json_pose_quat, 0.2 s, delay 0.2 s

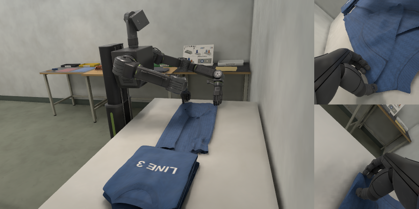R 306 240 23, 0 0 -100, -1 100 0, 31, tips 12 17 105, 17 61 105, 3 62 105, -11 62 102, -23 63 92. L 537 237 24, 0 1 -100, 0 100 1, 32, tips 12 -17 104, 18 -62 105, 3 -61 105, -11 -62 102, -23 -63 92. Base. Camera 668 -1276 583, -34 88 -34, 94 33 -8
{"right": {"position": [0.306, 0.240, 0.023], "rotation": [0.000, -0.003, 1.000, 0.001], "gripper": 0.031, "thumb": [0.012, 0.017, 0.105], "index": [0.017, 0.061, 0.105], "middle": [0.003, 0.062, 0.105], "ring": [-0.011, 0.062, 0.102], "little": [-0.023, 0.063, 0.092]}, "left": {"position": [0.537, 0.237, 0.024], "rotation": [0.000, 0.001, -1.000, -0.003], "gripper": 0.032, "thumb": [0.012, -0.017, 0.104], "index": [0.018, -0.062, 0.105], "middle": [0.003, -0.061, 0.105], "ring": [-0.011, -0.062, 0.102], "little": [-0.023, -0.063, 0.092]}, "base": [0.000, 0.000, 0.000]}

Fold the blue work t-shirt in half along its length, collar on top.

{"right": {"position": [0.307, 0.239, 0.018], "rotation": [0.001, -0.003, 1.000, 0.001], "thumb": [0.013, 0.017, 0.105], "index": [0.017, 0.061, 0.106], "middle": [0.003, 0.061, 0.105]}, "left": {"position": [0.536, 0.236, 0.018], "rotation": [0.000, 0.001, -1.000, -0.004], "middle": [0.003, -0.062, 0.105]}}
